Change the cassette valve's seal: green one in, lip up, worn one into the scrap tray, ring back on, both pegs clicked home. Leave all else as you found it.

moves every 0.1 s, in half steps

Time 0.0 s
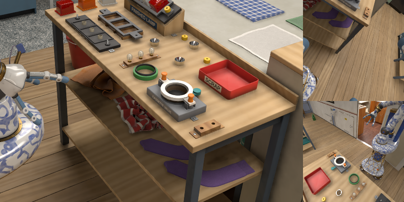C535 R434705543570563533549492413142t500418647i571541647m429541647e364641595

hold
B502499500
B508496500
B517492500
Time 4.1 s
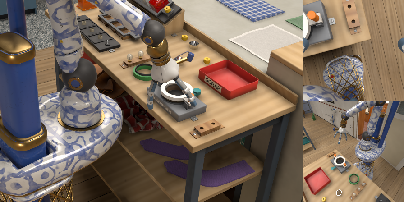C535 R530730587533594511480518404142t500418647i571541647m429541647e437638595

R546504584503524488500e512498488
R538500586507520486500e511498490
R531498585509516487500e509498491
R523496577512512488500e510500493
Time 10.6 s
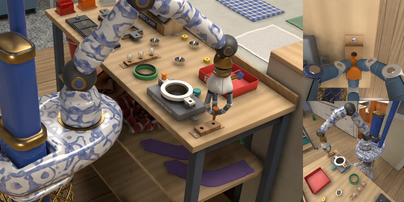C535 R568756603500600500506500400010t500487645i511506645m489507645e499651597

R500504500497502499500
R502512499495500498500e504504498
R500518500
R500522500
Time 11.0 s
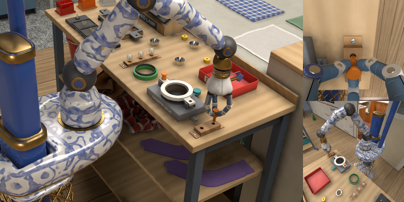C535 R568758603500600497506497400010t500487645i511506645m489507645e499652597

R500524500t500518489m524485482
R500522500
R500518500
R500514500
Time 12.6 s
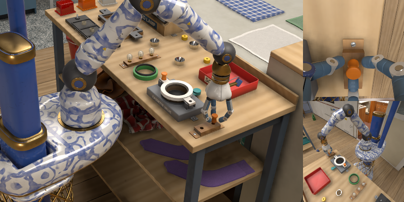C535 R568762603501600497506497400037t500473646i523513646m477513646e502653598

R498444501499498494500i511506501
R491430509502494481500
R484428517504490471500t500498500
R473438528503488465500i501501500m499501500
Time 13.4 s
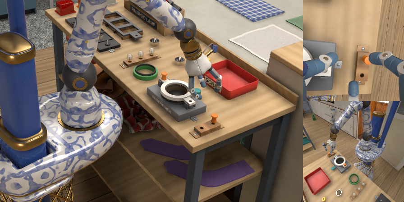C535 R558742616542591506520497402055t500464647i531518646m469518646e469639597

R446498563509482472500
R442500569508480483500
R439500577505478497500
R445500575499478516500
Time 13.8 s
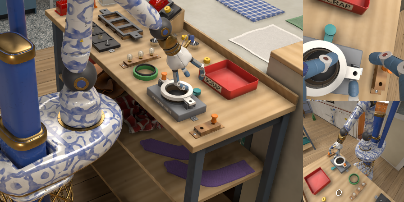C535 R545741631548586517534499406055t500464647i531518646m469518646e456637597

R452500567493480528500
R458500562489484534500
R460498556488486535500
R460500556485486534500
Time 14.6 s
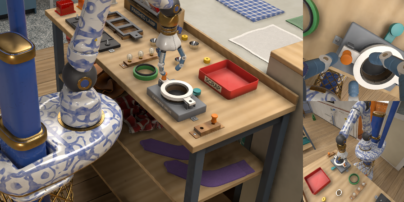C535 R526747656503600501554499416055t500464647i531518646m469518646e472640607

R490550516494496512500
R496534502
hold
hold
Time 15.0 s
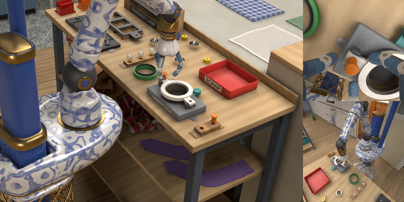C535 R525753657500600500555500416055t500464647i531518646m469518646e478642610

hold
hold
R497512499t500503500i498499500m502499500
R495524498t500509500i493496500m507496500
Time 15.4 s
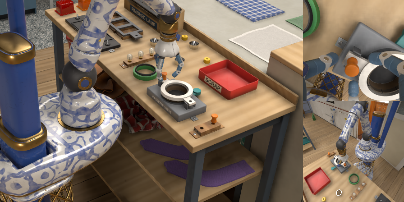C535 R524754656500600500555500416053t500466647i530517646m470517646e478643610

R496518500t500512500i490494500m510494500
Rt500512500i490494500m510494500
Rt500513500i490494500m510494500
Rt500508500i490494500m510494500
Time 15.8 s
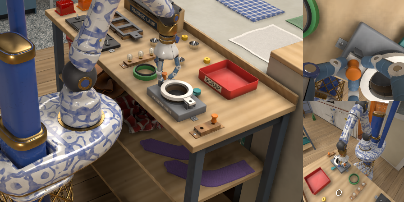C535 R524756656500600500555500416024t500482647i518511647m482511647e479643611

Rt500506500i496497500m505497500
Rt500503500i495497500m505497500
Rt500504498i496498498m504498498
Rt500511495i487493493m513493493
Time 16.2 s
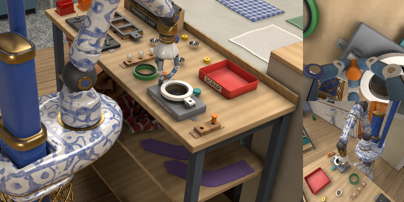C535 R524756657500600500555500416013t500485647i513507646m488507646e479643611

R502496499t500502500i498499500m501499500
R502490499t500505498i494497498m505497498
R501484497t500512494i486492492m514492492
R499480498t500517490i481489487m520489487
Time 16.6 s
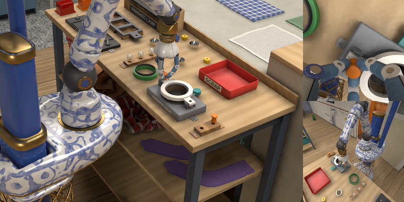C535 R524755656500600500555500416012t500486647i512507646m488507646e478643610

R500474500t500513493i486492491m515492491
R500466500t500510495i489494494m511494494
R500454500t500508496i491495495m509494495
R501458497
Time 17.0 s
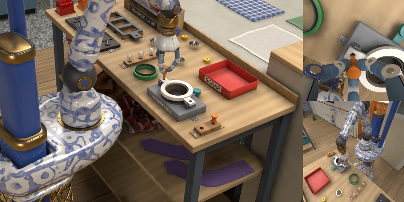C535 R524748656500600500555500416011t500486646i512507646m489507646e475641609

R508474481
R520486462498504501500
R533492438500506500500
R542494420500508500500
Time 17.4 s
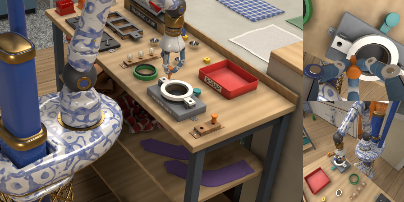C535 R530744646500600501552500415011t500486647i512507646m488506646e473640605

R547496412500510500500
R547498412498512501500
R547500412498512501500
R547500412500512500500e520502477
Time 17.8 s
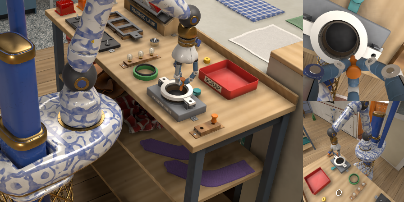C535 R539743629500600500546501411011t500486647i512507646m488506646e474640602

R547500412499512498500
R546500410499512498500
R547504412498510501500
R548508413498510501500
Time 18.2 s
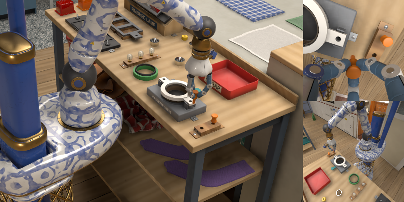C535 R551744608499600500537501407011t500486647i512507646m488506646e480641597

R542526420499510498500
R535544435499508498500
R522552458499506498500i491494494m510494494
R509550482
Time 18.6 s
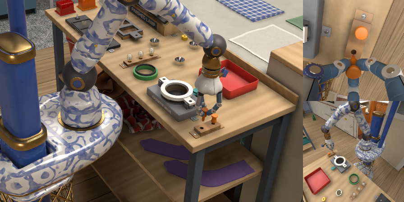C535 R557753596500600500532501405011t500486647i512507646m489506646e489645594

R499528498
R499510503t500511494i488492493m512492492
Rt500513493i486491492m514491491
Rt500514493i485491491m515490490
Rt500516491i482489488m518489488
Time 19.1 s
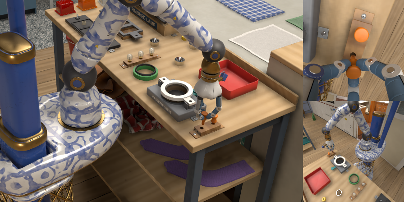C535 R557756596500600500532500405010t500487646i512506646m489506646e491646594

R498502501496502502500
R498506501495502504500
R501514502495500504500t500516491i481489488m519488487
R500522500t500517491i480488487
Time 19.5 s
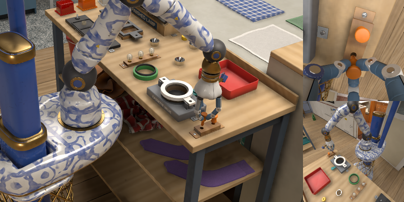C535 R557758596498600498531498405010t500487646i512506645m489506646e493647595

R500524500m520487486
R500522500
R500518500
R500514500i481488488m519488487
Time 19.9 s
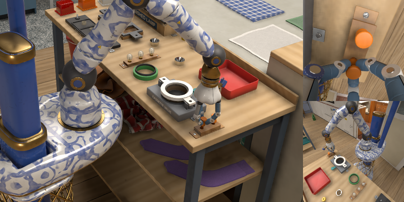C535 R557762596498600497531498405010t500487646i511506645m489506646e495649595

hold
R500502500
Rt500516491i482489488
Rt500515492i483489489m518489488
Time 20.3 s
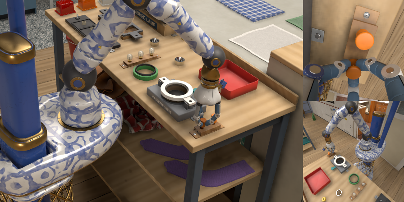C535 R557763596498600497531498405010t500487646i511506646m489506646e496649595

Rt500512494i487492492m514491492
R500498500t500504499i495497498m505497498
Rt500499500i501500500m499500500
R500498500i501501500m499501500
Rt500499499i501501499m499501499
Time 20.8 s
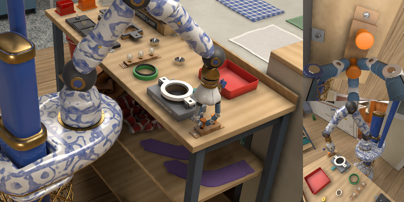C535 R557763596498600497531498405014t500485647i513507646m487507646e496649595

Rt500498499i501501499m499501499
Rt500494500i505503500m495503500
Rt500489500i510506500m490506500
R500494500t500485501i514508501m486508501
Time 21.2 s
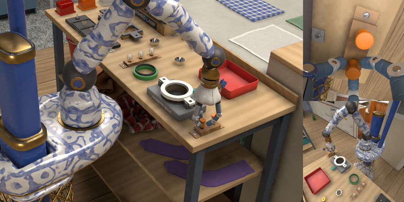C535 R557763596498600497531498405030t500476646i520511646m481511646e496649595

R500470500501500497500t500483500i516509501m484509501
R498446501500502491500t500482500i516510501m484509501
R494436507501504479500t500482500i516510500m483510500
R491438513502504471500t500482500i516510500m483510500
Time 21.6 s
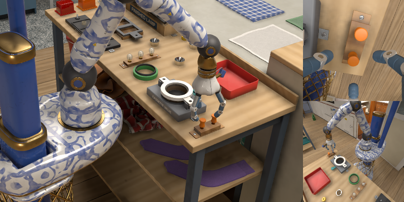C535 R557753597506600498530496405069t500456647i536521647m464521647e487644595

R484446523503506465500t500483500i517509500m483510500
R480458532504506463500t500483500i517509500m484509500
R478470542507506463500t500483500i516509500m484509500
R476478547512506465500t500484500i515509499m485508499
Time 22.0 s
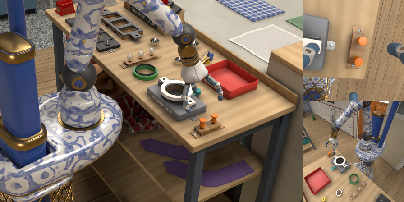C535 R553743604535593502523493403121t500431647i559534647m441534647e467638596

R473488555516506468500t500489499m490506499
R467494562517506474500
R465498572516506492500t500498500
R466500578515506513500
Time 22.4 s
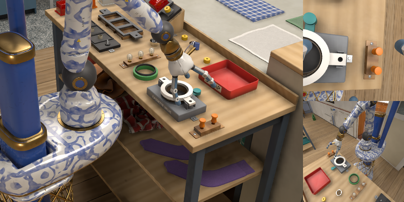C535 R546742619547588510517502402138t500423646i566538646m433538646e455636596

R470500572509506529500
R475502560503506534500
R479508554497506537500
R482514551494506538500
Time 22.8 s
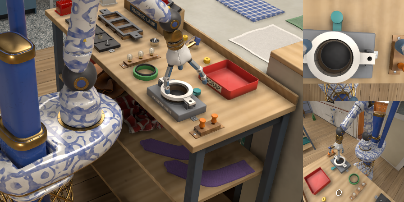C535 R540743632524597509511506401138t500423647i567539646m433539646e461637598

R483526548491506537500
R486540540488506535500
R492550526490506527500e578524521
R497552512494504516500e563522512
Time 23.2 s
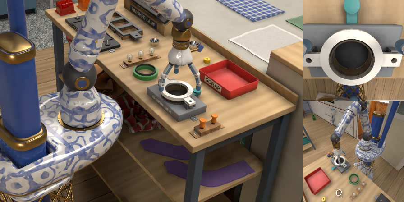C535 R537752639502600501506501400138t500423647i567539646m433539646e478641604

R499534503497502508500e535514508
hold
hold
hold
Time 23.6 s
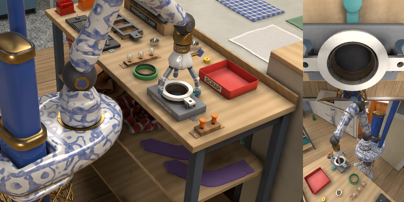C535 R536755639500600500505500400138t500423647i567539646m433539646e482643605

R497512499t500504500i497498500m503498500
R495524498t500510500i492495500m508496500
R496518497t500512500i489494500m511494500
Rt500509500i495497500m509495500
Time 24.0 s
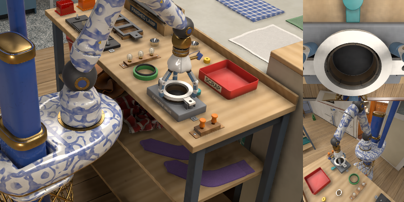C535 R536759639500600500506500400120t500432647i559534646m441534647e483644605

R500500500t500506500i495497500m504497500
Rt500496501i495497501m504497501
Rt500503502i485491502m513491502
R500498500t500512502i478487501m522487501
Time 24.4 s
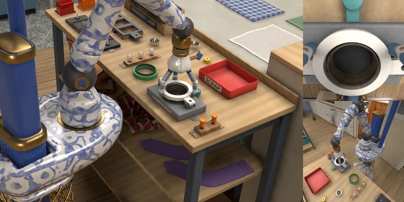C535 R536759639500600500506500400114t500432648i555531647m444531647e483644605

R500494500t500515501i477488500m524487500
R500490500t500515501
R500482500
R502476499
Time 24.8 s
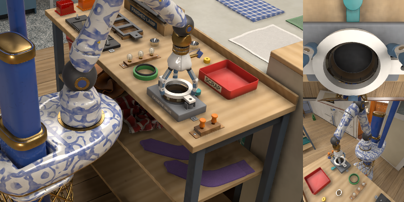C535 R536757639500600500505500400113t500433648i555530647m445531647e482643605

R518468496500496500500
R539468493500490500500
R568476485500482500500
R593486481500476500500
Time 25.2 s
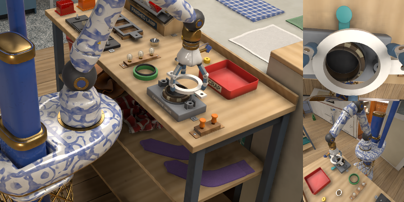C535 R546750637500600500515500401113t500433648i555530647m445531647e484644604

R604494477500472500500
R609498477500468500500
R609500477500466500500
R607504478502466499500e575552486
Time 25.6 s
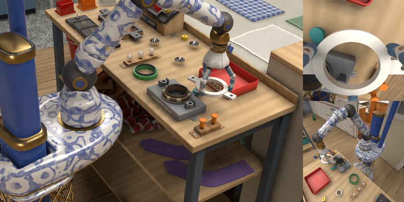C535 R567750633499600500536500407113t500433648i555530647m445531647e500652603

R604516477501468497500e576560484
R598532478501470497500
R575560485499472498500
R549582490499474498500
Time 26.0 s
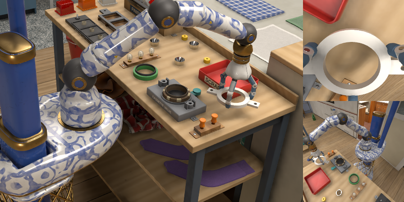C535 R588759628499600500558500419113t500433648i555530647m445531647e516667601

R523580498501484497500
R507566501501492497500
R498540501
R498518501
